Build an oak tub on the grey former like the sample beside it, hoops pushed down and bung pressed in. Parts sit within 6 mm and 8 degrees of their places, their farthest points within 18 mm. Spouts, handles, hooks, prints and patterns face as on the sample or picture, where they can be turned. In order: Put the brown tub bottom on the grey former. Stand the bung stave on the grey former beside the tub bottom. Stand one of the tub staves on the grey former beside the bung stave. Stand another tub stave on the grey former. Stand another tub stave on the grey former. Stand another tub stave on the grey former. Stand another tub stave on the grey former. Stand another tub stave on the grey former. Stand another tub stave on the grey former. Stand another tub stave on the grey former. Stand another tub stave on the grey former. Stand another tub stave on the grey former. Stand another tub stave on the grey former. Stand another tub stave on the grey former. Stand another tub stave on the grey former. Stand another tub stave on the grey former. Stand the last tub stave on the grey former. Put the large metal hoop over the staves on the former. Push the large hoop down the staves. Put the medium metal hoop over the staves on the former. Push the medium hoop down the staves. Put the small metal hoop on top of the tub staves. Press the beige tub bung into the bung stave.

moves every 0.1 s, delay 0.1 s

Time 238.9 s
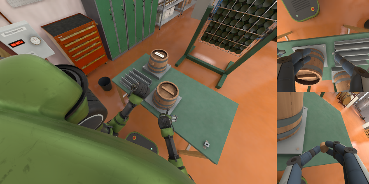C560 R570699308579552531561435454011t500486643i512514646m488515646e559654200 L502663338515598514440498580062t500540645i512461646m488461647e453655265

R433493542505465473500
R440495541506469475500
R451496539506474479500
R466498533505481484500
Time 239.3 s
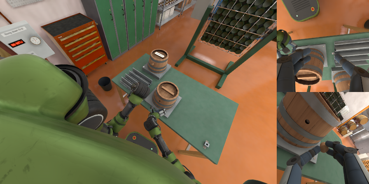C560 R551696321575529560554421471011t500486643i512514646m488515646e559655207 L502663338515598514440498580062t500540645i512461646m488461647e453655265

R479498526504487489500
R489499518503493494500
R495499509
Rt500525487i500475488m500474487
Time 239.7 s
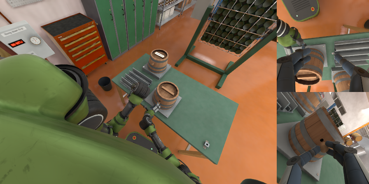C560 R542696331566514574546414476011t500486643i512514646m488515646e556656213 L502663338515598514440498580062t500540645i512461646m488461647e453655265

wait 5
R500500498
hold
hold
R500499499
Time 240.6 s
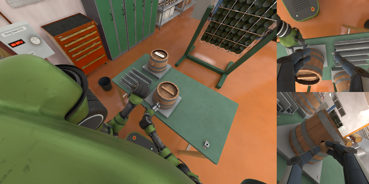C560 R541696332565514574546414476011t500486643i512514646m488515646e556656213 L502663338515598514440498580062t500540645i512461646m488461647e453655265

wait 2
R504503503502500498500
R506505507504500497500
R507505508
R506504507502500498500
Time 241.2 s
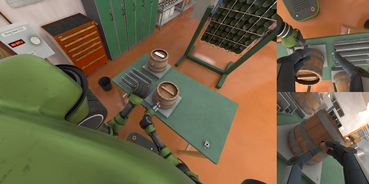C560 R543697334566510575544414473011t500486643i512514646m488515646e555656214 L502663338515598514440498580062t500540645i512461646m488461647e453655265

R505502505
R505501505
R505500505
R506501506
